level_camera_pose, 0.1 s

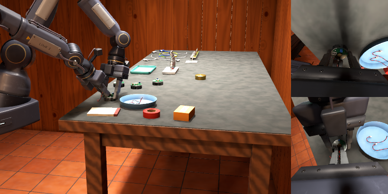R -159 349 1349, 42 73 53, 78 0 -62, 6. L -145 364 1366, -19 93 -32, 86 0 -51, 49. Camera 384, 0 26 96, 100 1 0
R460587587542573553578500438006 L464591592481593468586500449049

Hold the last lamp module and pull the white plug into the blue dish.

R460586587542573553578499438000 L464592592481593468586500449039
